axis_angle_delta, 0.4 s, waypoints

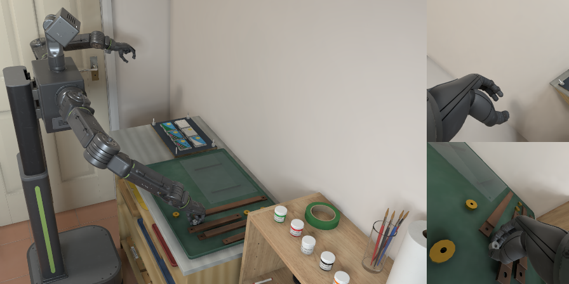R 412 -596 858, 0 0 -100, 100 1 0, 11, tips 12 26 105, 20 50 106, 5 51 105, -9 34 55, -18 33 49. L 462 388 1157, 42 4 -91, -90 -8 -42, 28, tips 13 -19 104, 20 -59 105, 5 -60 106, -8 -34 56, -18 -33 50. Base. Camera -138 -1743 2000, 40 75 -52, 90 -44 6

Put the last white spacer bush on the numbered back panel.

right position: 0.1 0.3 2.0; gripper: 0.0; thumb: 0.1 1.0 -0.2; index: -0.1 -0.6 -0.2; middle: 0.0 -0.5 -0.2; ring: 0.0 0.0 -0.3; little: 0.1 0.0 -0.2
left position: 0.0 0.0 0.0; thumb: 0.0 0.0 0.0; index: 0.0 0.0 0.0; middle: 0.0 0.0 0.0; ring: 0.0 0.0 -0.1; little: 0.0 0.0 0.0
base: 0.0 0.0 0.0
